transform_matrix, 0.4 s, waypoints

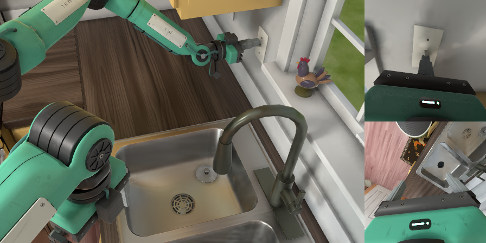R 494 82 1359, 0 0 -100, 0 100 0, 110. L 426 949 1157, 65 76 0, -76 65 2, 0. Camera 737 -98 1891, -34 60 -73, 87 50 1
right matrix: -1.000 0.000 -0.001 0.494 0.000 1.000 -0.001 0.082 0.001 -0.001 -1.000 1.359; gripper: 0.110
left matrix: -0.014 -0.763 0.646 0.426 0.008 0.646 0.763 0.949 -1.000 0.016 -0.002 1.157; gripper: 0.000

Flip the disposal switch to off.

right matrix: -1.000 0.000 -0.001 0.494 0.000 1.000 -0.001 0.083 0.001 -0.001 -1.000 1.359
left matrix: -0.017 -0.763 0.646 0.427 0.007 0.646 0.763 0.948 -1.000 0.017 -0.006 1.145
